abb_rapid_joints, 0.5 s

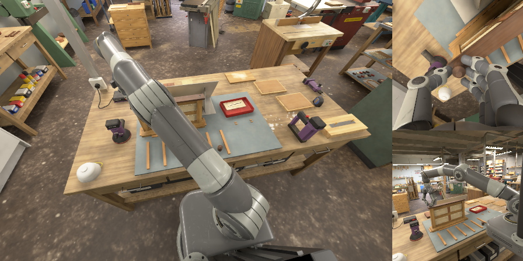R joints -40 54 -24 43 -13 103 122, 685 369 298, 0 0 -100, -65 -76 0, 27, tips 0 -23 176, 30 16 177, 0 27 179, -30 19 177. Torso joints 865. Base. Head -11 53. Camera 13 144 846, 59 -11 -80, -19 -98 0
MoveAbsJ [-39.5,54.1,-24.2,43.3,-12.7,103.4,121.6], vmax, fine, tool0;
g_MoveTo 27.3;
Set_thumb [0.0,-23.3,175.6];
Set_index [30.3,15.8,176.6];
Set_middle [0.0,27.3,178.7];
Set_ring [-30.3,19.4,176.9];
Set_torso [865.0];
Set_base [0.0,0.0,0.0];
Set_head [-10.9,53.3];

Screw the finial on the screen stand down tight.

MoveAbsJ [-43.3,55.3,-34.4,44.1,-5.0,104.3,168.2], vmax, fine, tool0;
g_MoveTo 12.2;
Set_thumb [0.0,-15.3,173.6];
Set_index [30.3,14.8,176.6];
Set_middle [0.0,18.2,176.7];
Set_ring [-30.3,18.0,176.9];
